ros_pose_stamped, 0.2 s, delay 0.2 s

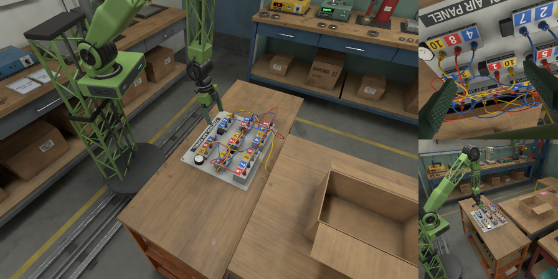R 657 -128 175, 31 -12 -94, 36 93 0, 104. Base. Camera 768 -945 883, -12 67 -73, 99 17 0
pose: {position: {x: 0.6572, y: -0.1281, z: 0.1753}, orientation: {x: 0.181, y: 0.969, z: -0.033, w: 0.165}}
gripper: {position: 0.1036}
base: {forward: 0.0000, left: 0.0000, turn_left: 0.000}

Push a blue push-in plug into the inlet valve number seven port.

pose: {position: {x: 0.6323, y: -0.1003, z: 0.1743}, orientation: {x: 0.173, y: 0.972, z: -0.029, w: 0.154}}
